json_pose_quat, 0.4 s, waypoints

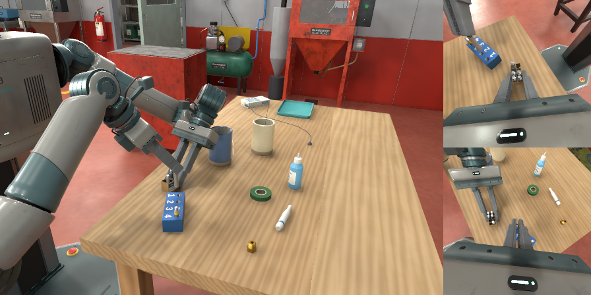R 561 29 124, 33 50 -80, 83 -56 0, 6. L 502 118 22, -16 -63 -76, -97 24 0, 27. Camera 915 -555 499, -34 84 -43, 92 38 2
{"right": {"position": [0.561, 0.029, 0.124], "rotation": [0.149, -0.837, -0.447, -0.278], "gripper": 0.006}, "left": {"position": [0.502, 0.118, 0.022], "rotation": [0.271, 0.577, -0.741, 0.211], "gripper": 0.027}}

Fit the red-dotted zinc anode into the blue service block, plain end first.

{"right": {"position": [0.574, 0.013, 0.099], "rotation": [0.139, -0.852, -0.418, -0.283], "gripper": 0.000}, "left": {"position": [0.502, 0.118, 0.021], "rotation": [0.271, 0.577, -0.741, 0.212], "gripper": 0.023}}
